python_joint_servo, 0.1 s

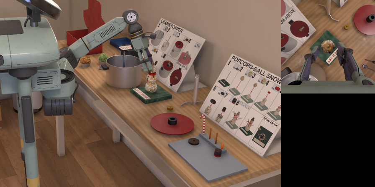R joints -81 92 61 81 77 98 32, 712 320 159, 35 -27 -90, -60 -80 0, 54. Torso joints 618. Base. Camera 25 -1491 914, 30 85 -42, 95 -32 4
arm.servo_j([-1.415, 1.605, 1.056, 1.418, 1.346, 1.711, 0.557])
arm.gripper.move(0.054)
torso.move(0.618)
base.move(0.000, 0.000, 0.000)

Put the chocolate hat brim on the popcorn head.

arm.servo_j([-1.435, 1.632, 1.031, 1.396, 1.320, 1.746, 0.575])
